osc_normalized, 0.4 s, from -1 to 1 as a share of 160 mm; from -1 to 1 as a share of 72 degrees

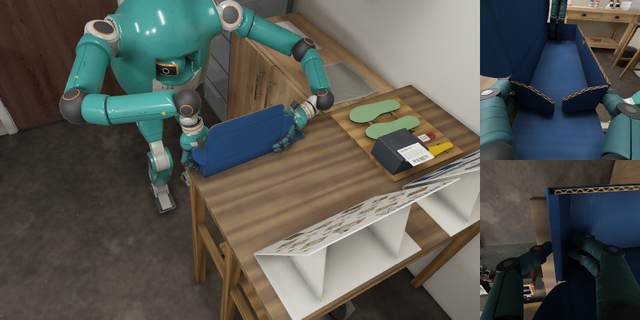R 567 -105 885, 11 11 -99, -2 99 10, 17, tips 0 -16 143, 12 18 145, -12 17 145. L 545 149 883, 2 -95 -31, -100 -2 0, 101, tips 0 59 146, 12 -59 148, -12 -60 147. Base. Camera 1222 -403 1716, -56 37 -74, 49 87 7

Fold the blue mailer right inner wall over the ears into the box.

[0.003, -0.029, -0.004, 0.035, 0.002, 0.007, 0.98, 0.000, 0.012, 0.001, 0.000, -0.020, -0.001, 0.000, -0.024, -0.006, 0.000, 0.000, 0.000, 0.000, 0.000, 0.000, -0.36, 0.000, 0.060, 0.010, 0.000, -0.042, 0.000, 0.000, -0.055, 0.004, 0.000, 0.000, 0.000]
